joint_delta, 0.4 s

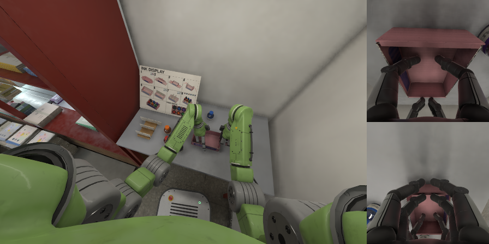R joints -1 -25 71 66 122 146 -48, 451 -187 61, 1 1 -100, -99 15 -1, 8, tips 18 -12 147, 18 12 147, -18 12 147, -18 -12 147. L joints -25 0 41 66 154 126 -23, 468 -73 24, -3 -33 -94, 99 -14 1, 26, tips 22 20 147, 18 -22 147, -18 -74 146, -18 75 146. Torso joints 684. Base. Camera 98 10 720, 56 7 -82, 13 -99 0

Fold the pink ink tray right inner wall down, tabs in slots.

R497487534487474525481500t500500500i500500500m500499501r500498501 L502494529503478549478513t500505501i500498500m500499500r500500500 T499 B500500500
